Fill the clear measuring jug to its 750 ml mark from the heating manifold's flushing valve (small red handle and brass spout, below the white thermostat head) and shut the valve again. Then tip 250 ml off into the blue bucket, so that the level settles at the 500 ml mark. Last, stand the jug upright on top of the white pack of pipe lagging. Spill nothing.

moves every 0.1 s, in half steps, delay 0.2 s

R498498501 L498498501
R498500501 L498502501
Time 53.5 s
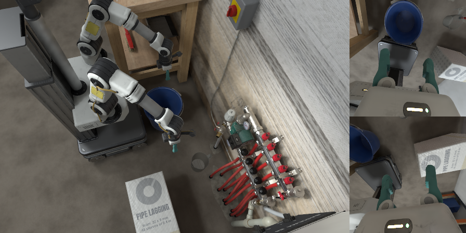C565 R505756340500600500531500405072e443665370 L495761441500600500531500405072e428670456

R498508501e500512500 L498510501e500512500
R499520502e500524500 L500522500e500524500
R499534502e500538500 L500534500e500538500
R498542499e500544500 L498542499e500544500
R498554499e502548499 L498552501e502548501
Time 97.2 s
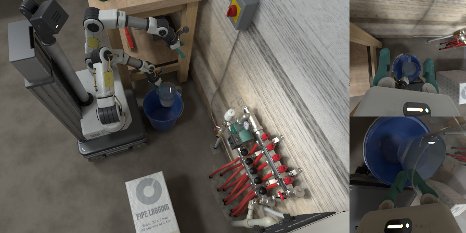C565 R485827455532593483581464455004e418725436 L519750471556583503505500400072e412694463

L499496498
hold
R501496498
hold
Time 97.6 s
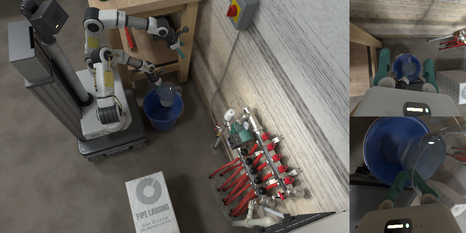C565 R485827455532593483581464455004e418725436 L519750471556583503506500400072e412694463

hold
R498494499497500497500
hold
hold
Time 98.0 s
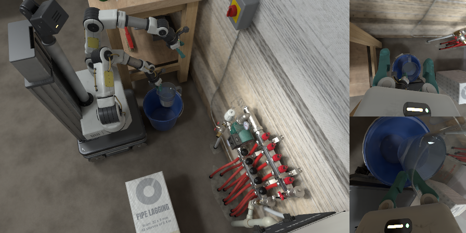C565 R485827455532593482581464455004e418725436 L519750471556583503505500400072e412694463

Re507494498
Re530480490
R499492498e547470483
Re552470480
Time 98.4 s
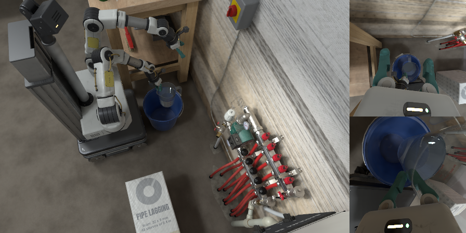C565 R485828455532593482581463455004e421723436 L519750471556583503505500400072e412694463

Re554474478
R498494499e561474476
Re582468468
Re579474467
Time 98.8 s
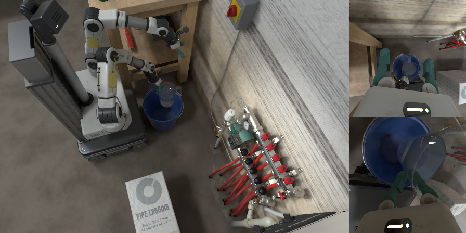C565 R485828454532593481581463455004e429719433 L519749471556583503505500400072e412694463

R500492500500500500500e558486473
R500492500e558492473
Re558496473
Re558498471
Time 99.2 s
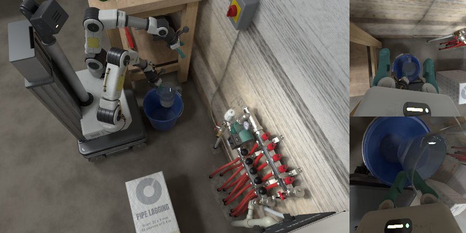C565 R485827455531593482581464454004e443715426 L519750471556583503505500400072e412694463

R501494498499500496500e552502474
R502494499501500490500e522502488
R504494501503500482500
R505492504507498477500
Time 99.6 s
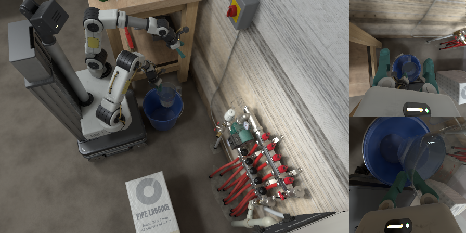C565 R486827455533593483580462454004e453715421 L519750471556583503505500400072e412694463

R506492502508500473500
R508492502507500469500
R508494502508500467500
R508498502508500465500
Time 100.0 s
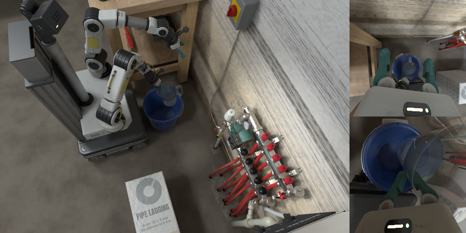C565 R487827456548587488574453452004e446715425 L519750471556583503505500400072e412694463

R506500500508500465500
R504500499508500467500
R504500499510500467500
R504500501509500469500
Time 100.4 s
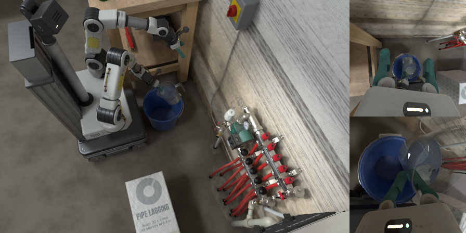C565 R489828456565576494563442449004e437718431 L519750471556583503506500400072e412694463

R504500501507500471500
R504502499505500474500
R502502499505500474500
R502502499505500476500
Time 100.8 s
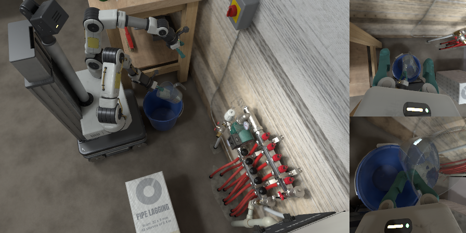C565 R490830456577564498553435445004e431724436 L519750471556583503506500400072e412694463

R501502498504500478500
R500502500506500481500e492526514
R500502500503500482500
R500502500503500482500
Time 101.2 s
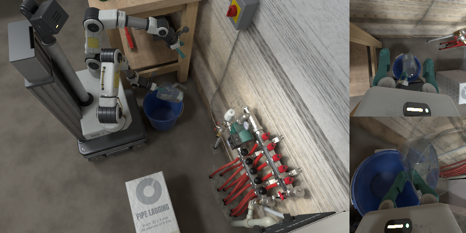C565 R490832457584554500545432442004e428729439 L519750471556583503506500400072e412694463

R500502500503500484500
R498500499503500484500
R499500498503500484500
R499500498503500484500
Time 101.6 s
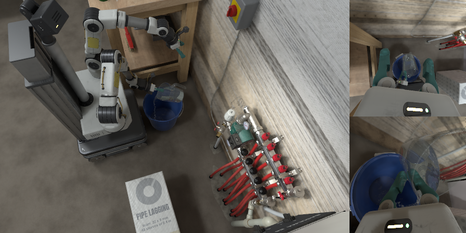C565 R490833457588547502538429440004e426734441 L519750471556583503505500400072e412694463

R501500498502500486500
hold
R501496498500500494500
hold
